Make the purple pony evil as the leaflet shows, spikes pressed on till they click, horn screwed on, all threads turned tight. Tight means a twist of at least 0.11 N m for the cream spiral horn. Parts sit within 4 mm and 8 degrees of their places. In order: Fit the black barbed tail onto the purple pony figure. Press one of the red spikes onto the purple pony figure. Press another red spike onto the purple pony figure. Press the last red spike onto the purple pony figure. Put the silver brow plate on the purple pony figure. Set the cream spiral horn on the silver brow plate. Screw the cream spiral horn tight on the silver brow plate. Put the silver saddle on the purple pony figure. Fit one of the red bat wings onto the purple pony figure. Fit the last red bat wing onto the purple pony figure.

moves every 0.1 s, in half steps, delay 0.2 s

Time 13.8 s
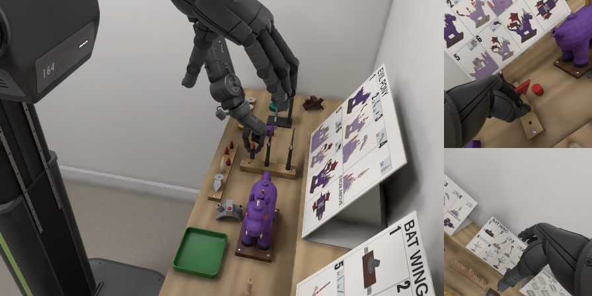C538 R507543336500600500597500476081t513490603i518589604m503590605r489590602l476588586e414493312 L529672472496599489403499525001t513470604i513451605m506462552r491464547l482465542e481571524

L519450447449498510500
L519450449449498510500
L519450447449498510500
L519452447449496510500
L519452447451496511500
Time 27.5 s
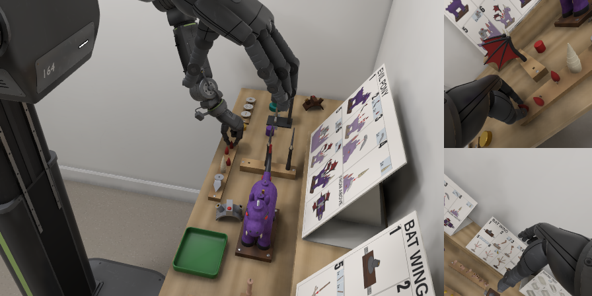C538 R507543336500600500597500476081t513490603i518589604m503590605r489590602l476588586e414494312 L515685498500600500403500523002t512472604i513453606m506463558r491466552l482467547e467577532

Lm500500498r500499498l500499498
hold
L498500501
hold
L498494501t502493498r500499499
L498480501
L498462486
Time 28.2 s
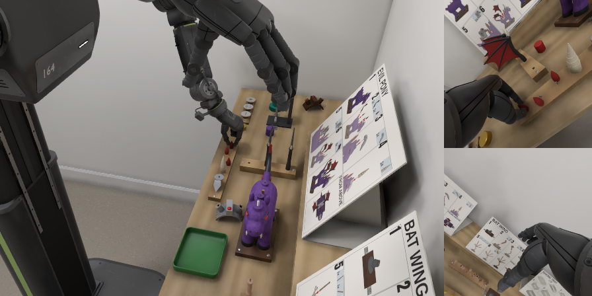C538 R507543336500600500597500476081t513490603i518589604m503590605r489590602l476588586e414494312 L515685498500600500403500523002t512472604i513453606m506463555r492466549l482466544e467577531

L500440463
L502424431
L504412408498500501500
L504408391e526472495
L504406385e530476490
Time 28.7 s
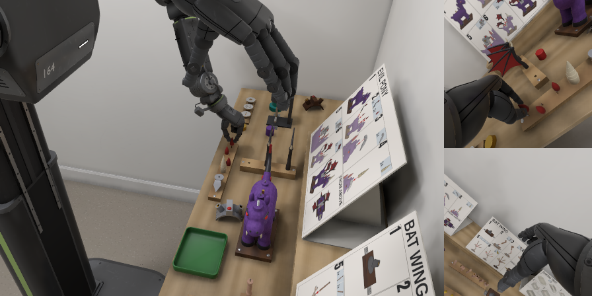C538 R507543336500600500597500476081t513490603i518589604m503590605r489590602l476588586e414494312 L515680495501600500403501523001t513472604i513453606m506463555r492465548l482466544e467572533

L503406381e537482484
L503406381
L505408381498500501500
L507410380
L514418376
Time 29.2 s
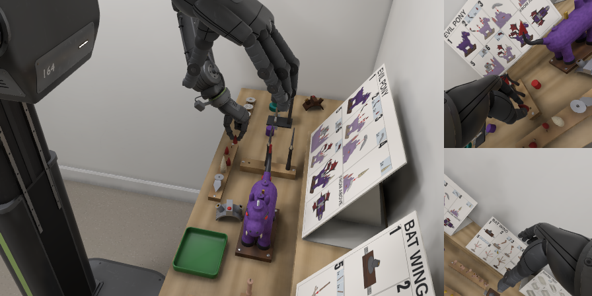C538 R507544336500600500597500476081t513490603i518589604m503590605r489590602l476588586e414494312 L516660472500600499403501523001t513472604i513453606m506463555r492465548l482466544e473568532

L523432372e573512431
L539454367498502501500e580518412
L553478366e580524398
L563496371498500499500e574528389
L565508379498500499500
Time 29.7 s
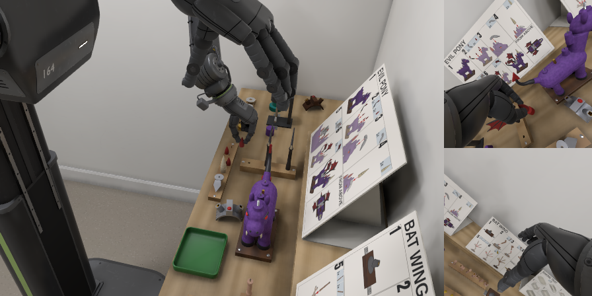C538 R507543336500600500597500476081t513490603i518589604m503590605r489590602l476588586e414494312 L519646450500600499403501522001t513472604i513453606m506463555r492465548l482466544e485569521

L555516402
L536522434
L519522464
hold
L501508498
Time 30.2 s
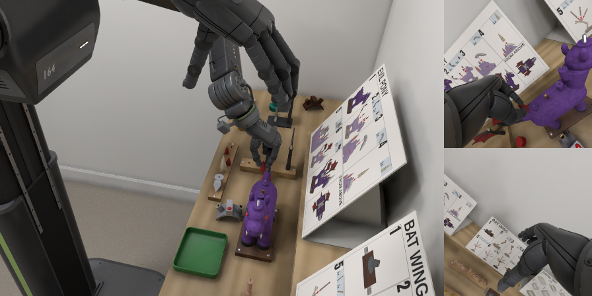C538 R507544335500600500597500476081t513490603i518589604m503590605r489590602l476588586e414494312 L532646425500600498403500523001t513472604i513453606m506463555r492465548l482466544e496575502

hold
hold
hold
hold
hold
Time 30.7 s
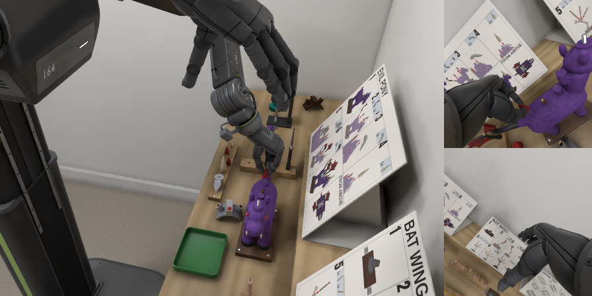C538 R507543335500600500597500476081t513490603i518589604m503590605r489590602l476588586e414494312 L533649423500600497403501523001t513472604i513453606m506463555r492465548l482466544e497576499

hold
L499500502
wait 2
L499500502
L499502502
L499506502498500499500
L499506502
L499506502
L499506502
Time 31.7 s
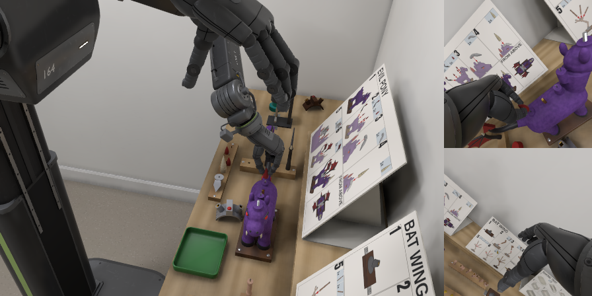C538 R507543335500600500597500476081t513490603i518589604m503590605r489590602l476588586e414494312 L533649423501600497403501523001t513472604i513453606m506463555r492465548l482466544e497577499

L499508502
L498510501
L498512501
L498514501
L498514501
